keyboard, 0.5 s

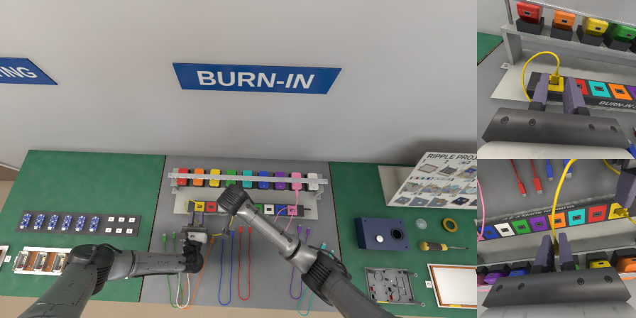R -19 787 111, 0 100 1, -100 0 4, 11. L -169 869 91, 4 15 99, 100 1 -5, 26. Base. Head 0 69. Camera 941, 0 93 36, 100 0 0

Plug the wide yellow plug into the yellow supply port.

R> a2 x11 L> a5 r64 s94 k15 q1 z12
